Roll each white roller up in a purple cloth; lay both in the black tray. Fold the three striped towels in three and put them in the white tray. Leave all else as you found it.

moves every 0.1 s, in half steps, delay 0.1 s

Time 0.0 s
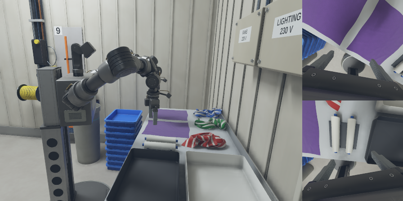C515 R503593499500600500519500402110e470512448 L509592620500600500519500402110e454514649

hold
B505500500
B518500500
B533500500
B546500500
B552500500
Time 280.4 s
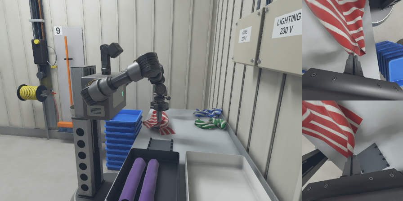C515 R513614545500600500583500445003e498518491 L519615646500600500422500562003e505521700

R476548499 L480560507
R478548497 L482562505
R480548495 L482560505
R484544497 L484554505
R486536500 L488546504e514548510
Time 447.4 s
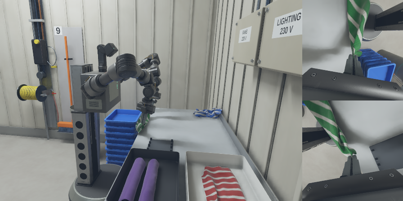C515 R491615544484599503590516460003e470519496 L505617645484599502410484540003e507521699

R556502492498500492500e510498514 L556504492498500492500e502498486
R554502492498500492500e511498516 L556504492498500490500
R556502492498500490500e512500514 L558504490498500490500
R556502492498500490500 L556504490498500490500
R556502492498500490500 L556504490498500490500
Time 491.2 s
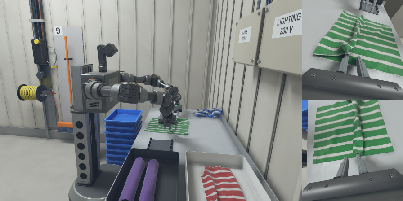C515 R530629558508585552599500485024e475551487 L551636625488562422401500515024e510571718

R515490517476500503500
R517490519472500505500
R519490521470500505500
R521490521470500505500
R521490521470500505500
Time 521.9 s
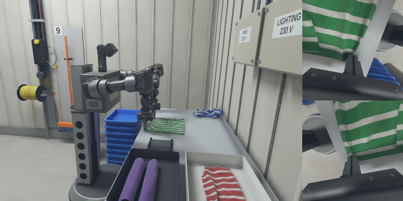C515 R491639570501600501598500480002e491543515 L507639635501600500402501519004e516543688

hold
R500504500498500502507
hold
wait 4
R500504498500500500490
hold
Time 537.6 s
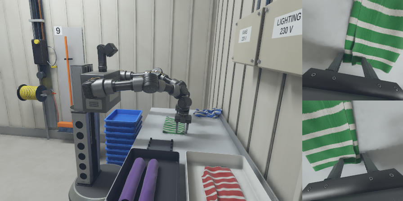C515 R554639560495600501599505485056e499550544 L564639624495600501401495515056e514551655

R500506500
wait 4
R500506500500500500497 L500508500500500500497
hold
hold
R500506500500500500497 L502508500500500500497
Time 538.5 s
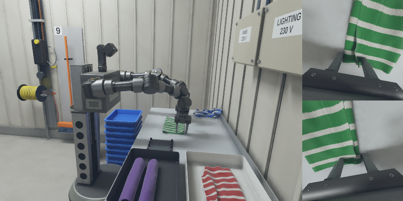C515 R554639560495600501599505485053e499550544 L563639624495600501401495515053e514551655

R502506500500500500497
R504506500500500500497 L502508498500500500497
R504506500500500500497
R502506500500500500497 L502508500500500500497
R502506500500500500497
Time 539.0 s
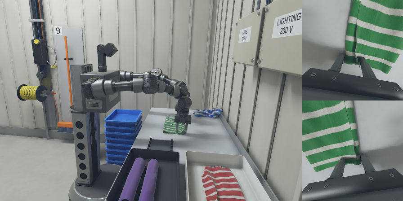C515 R554639560494600501599506485046e499551545 L563639624495600501401495515045e514551654

R502506500500500500497 L504508500500500500497
R504506500500500498497
R502506500500500498497 L502508500498500498497
hold
R504506498500500500497 L502508500500500500497
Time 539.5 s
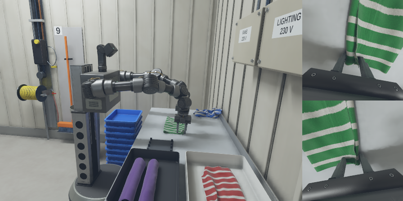C515 R554639560495600501599505485040e499550544 L563639624495600501401495515040e514551655

hold
R504506498500498500497 L504508498500500500497
R502506500
R502506500500500500497 L502508500500500498497
L502508500
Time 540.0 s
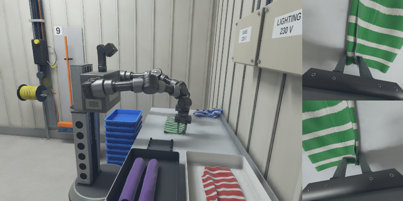C515 R554639560494600501599506485033e499551545 L563639624494600501401494514032e514551654

R502508500500500498497 L502508500500500500497
R502506500
R502506500500500500497 L504508500498500500497
hold
R504508500500500500497 L504508500500500500497
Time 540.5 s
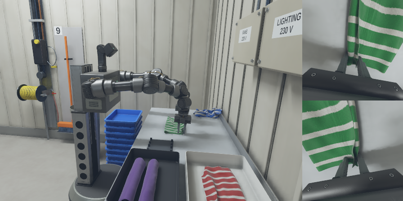C515 R554639560495600501599506485028e499551544 L563639624494600500401494514027e514551654

L502508500
R502508498500500500497 L502508500500500498497
L502508500
R502508500500500500497 L502508500500500500497
hold
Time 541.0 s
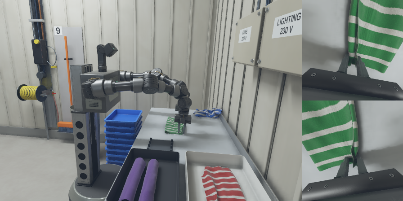C515 R554639560494600501599506485020e499551545 L563639624495600501401495514020e514551655

R502508498500498500497 L502508500500500500497
hold
R504508500500500498497 L504508500500500500497
hold
R502508500500500500497 L502508500500500500497
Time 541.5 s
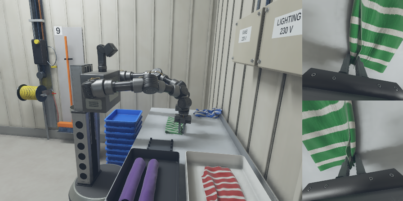C515 R554639560495600501599505485017e499551544 L563638624495600501401495514016e514551654

hold
R502508500500500500497 L502508500500502500497
hold
R500508498500500500497 L502510500500500500500
hold
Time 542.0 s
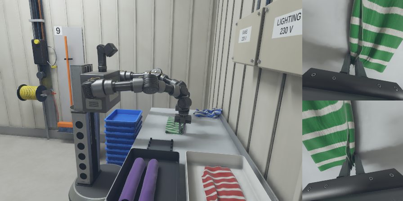C515 R554639560495600501599505485013e499551544 L563638624495600501401495515014e514551654

R500508500500500500497 L502508500500500500497
hold
R502508500500500502497
hold
R502508500500500500497
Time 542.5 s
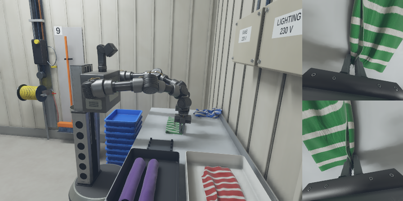C515 R554639560495600501599505485007e499551545 L563638624495600501401495515013e514551654

hold
hold
hold
L500510500500500500493
R500508500500498502490 L500510500500500500493
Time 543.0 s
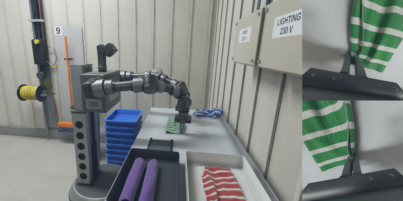C515 R554639560495600501599505485004e499551544 L563638624495600501401495515013e514551654

L502508500500500500493
R500508500500500500500 L502510500498500500495
hold
L500510500500500502500
hold
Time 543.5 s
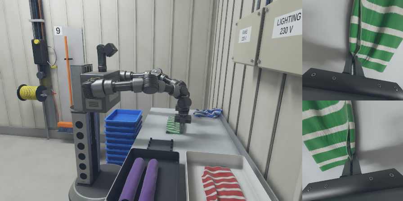C515 R554639560495600501599505485004e499550544 L563638624495600500401495515006e514551655

L500510500500500500490
L500510500500500500500
hold
hold
hold
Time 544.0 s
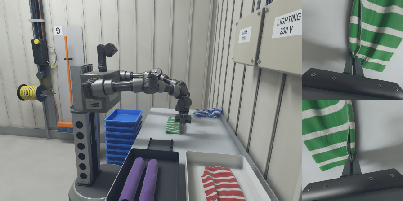C515 R554639560495600501599505485004e499550544 L563638624495600501401495515005e514551654

hold
R500502500 L498502502500500500500
R498494500500500500500 L496496502
R494480500500500498500 L496482502498500498500
R490466502500500494500 L492466502498500496500
R488456502 L488454502498500494500
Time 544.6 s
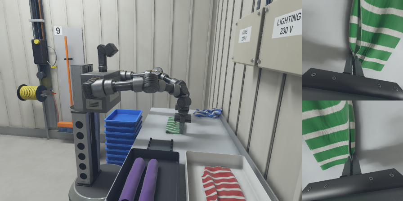C515 R553635561497600501599503485003e498547540 L563635624497600500401497515004e515547659

R486452504498500496500 L484452501500500494500
R486452504498500496500 L486452504
R486452504 L484452503500500498500
R480452501 L480452503
R476448505 L474448503
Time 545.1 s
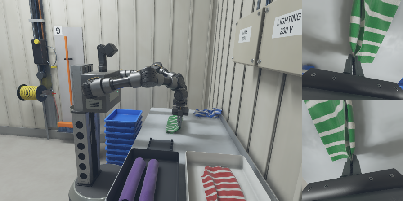C515 R549623561500600500599500485003e495537535 L558623625500600500401500515004e514537666

R468444507 L468446507e489452528
R460440509e475444477 L460440509
R452436508e469432479 L454436510
R448432510e467434479 L450432510e479440535
R446430512e463434481 L446430512e473432533
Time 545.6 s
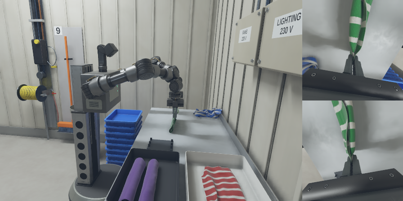C515 R539607563500600500599500485003e489523529 L548607627501600500401501515004e510524674

R444432512e461436485 L444432510e471438533
R444434512e461442485 L444434510e469444531
R446436512e460444487 L446436512e463440527
R448440512e458444493 L448440512e465444525
R452446510e462452493 L452446510e469456523
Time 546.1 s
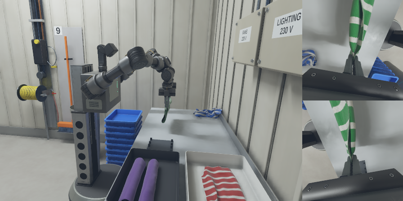C515 R525590566500600500599500485003e479507526 L534591629501600500401501515004e501508682

R460456509e468466491 L458454509
R466464507 L466462505
R476474503 L476474503
R484482503 L486484504e486482506
L492492502e490486502
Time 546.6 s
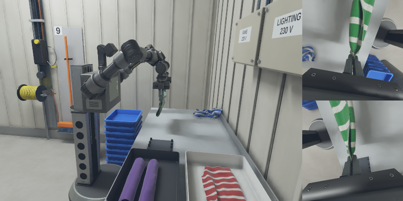C515 R517582568500600500599500485003e473501524 L526582631500600500401500515004e496502686

hold
R500500500
hold
hold
hold
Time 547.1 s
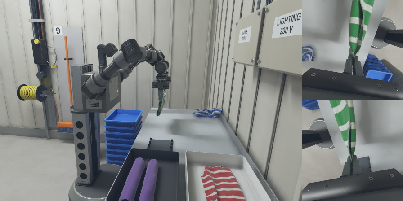C515 R517582568500600500599500485003e473501524 L526582631500600500401500515004e496501686

hold
hold
hold
B500500498
R498498500 B500500492
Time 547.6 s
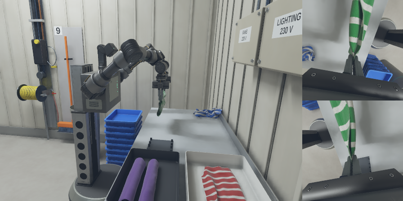C515 R517582568500600500599500485003e473501524 L526582631500600500401500515004e496501686

B500500482
B500500473
B500500464
R500500496 B500500455
L500500498 B500500448
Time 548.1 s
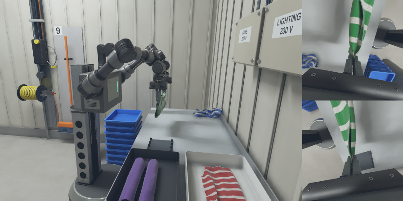C515 R510581555500600500597500474003e462501516 L527582617500600500403500526004e503501674

R498500498 B500500441
L498498498 B500500434
L498498498 B500500429
R498500498 L498498498500502500500 B500500425
B500500421
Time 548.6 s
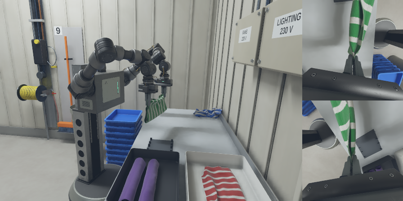C515 R491582529500600500587500451003e434501503 L522582584500600500413500549004e513501646

B500500419
B500500417
L498500500 B500500418
B500500418
B500500420
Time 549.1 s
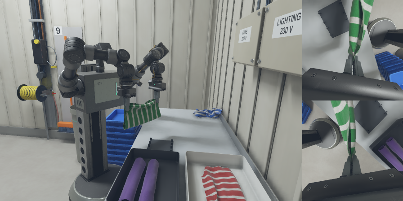C515 R459582504500600500568500427003e397501497 L506582548500600500432500573004e516501609

B500500424
B500500427
B500500432
B500500438
B500500445
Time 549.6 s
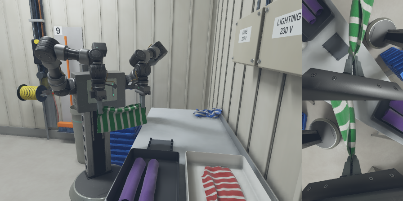C515 R427582492500600500547500412003e366501501 L483582521500600500454500589004e510501578

B500500453
R502498502 L502500502 B500500461
L504500502 B500500469
B500500478
R502500500 B500500487
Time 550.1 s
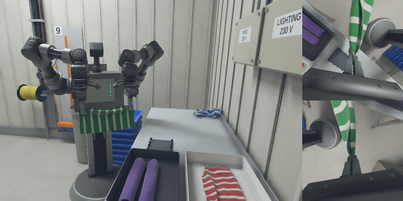C515 R410581489500600500534500406003e350501506 L470582511500600500466500594004e504501563

R504500500 L502498502 B501500495
B507500500
B515500501
B524500501
L502504494 B533500500
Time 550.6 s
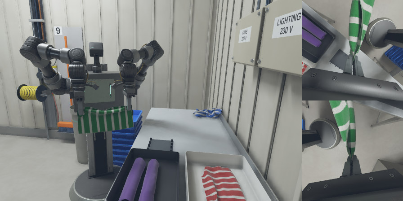C515 R411581484500600500533500406003e351501501 L471581505500600499467500594004e505501557

B541500500
B548500500
B554500500
B560500500
B565500500
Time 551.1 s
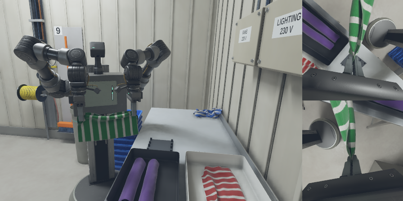C515 R420581459500600500533500406003e361501476 L480581480500600500467500594004e515501532

B568500500
B570500499
B570500499
B571500500
B568500500
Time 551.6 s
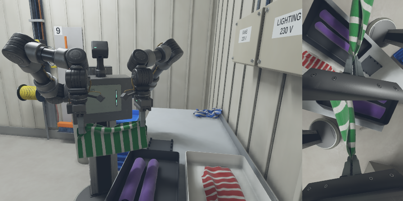C515 R433582423500600500533500406003e373501441 L493582445500600500467500594004e527501497

B566500500
B562500500
B557500500
B551500499
B544500499
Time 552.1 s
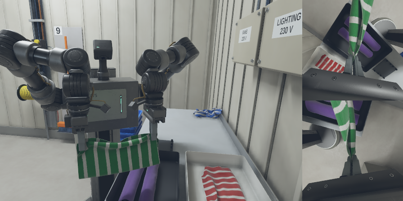C515 R444582392500600500533501406003e384501411 L504582414500600500467500594004e538501467

B537500500
B528500500
B519500500
B510500500
B503500503
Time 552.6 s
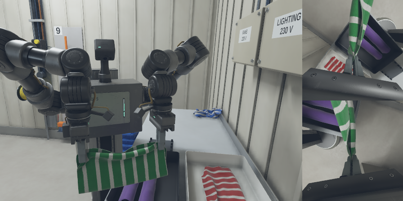C515 R449582380500600500533501406003e389501398 L509582401500600500467500594004e543501454

B500500512
B499500525
R504500500 L504500500500498500500 B500500538
R506500500 L506502500 B500500550
B500500559
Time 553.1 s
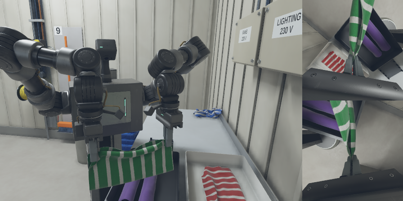C515 R462582382500600500543500410003e401501394 L520582409500600500457500590004e548501465

B500500567
R500498504 L500498504 B500500572
R500500502500498500500 B500500577
R502500502 B500500577
B500500577
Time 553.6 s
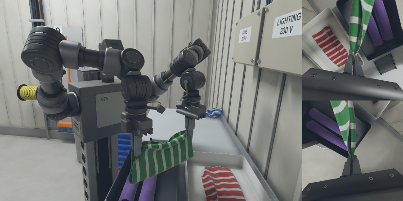C515 R496582394500600500566500425003e433501388 L544582436500600500434500575004e556501497

B500500573
B500500566
B500500557
B500500549
R498500498 B500500537
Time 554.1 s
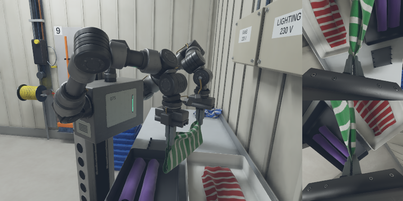C515 R521582411500600500582500442003e462501391 L558582463500600500419500558004e556501525

L498500498 B500500525
R496500496 B500500511
L496498496
hold
hold
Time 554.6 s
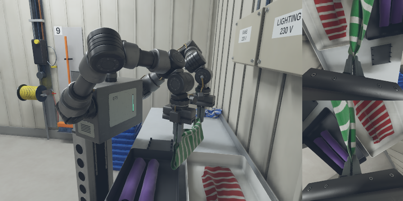C515 R525582414500600500584500446003e467501392 L559582468500600500416500554004e555501530

hold
L502500502
hold
hold
R504500494500498500500 L500500496500498500500
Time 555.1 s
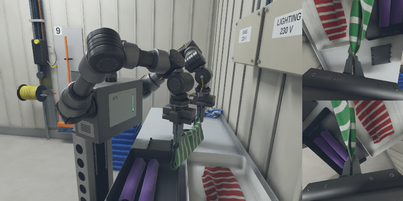C515 R525582414500600500584500446003e467501392 L559582468500600500416500554004e555501530

R512500488500494500500 L502500494500494500500
R523502481500490498500 L504502488500490500500
R533504473500488498500 L507504482500488500500
R541504465498486498500 L507506476500486500500
R547506458498484498500 L507506472500482500500
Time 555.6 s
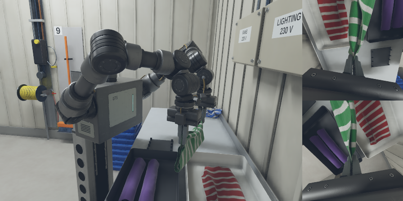C515 R531582409500600500588500453003e470502394 L561582464500600500412500547004e554502526

R552506456498480496500 L509506472500480500500
R554508456498480496500 L509506472500480500500
R552508456498480496500 L509508472500480500500
R547508460498482496500 L507508474500482498500e489504474
R539508465498484494500 L505508478500484498500e489502480
